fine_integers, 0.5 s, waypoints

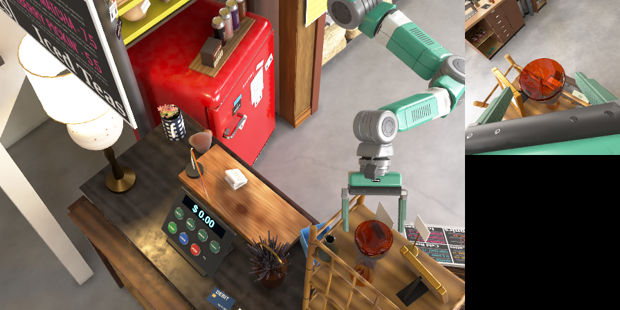R 379 -554 1595, 44 -65 -62, -83 -56 0, 110. Base. Camera 541 -1153 2783, -38 40 -83, 80 60 -7
37910,-55379,159545,22125,-11790,10783,11000,0,0,0

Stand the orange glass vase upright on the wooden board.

39511,-57760,156996,22106,-11794,10800,11000,-9,4,7
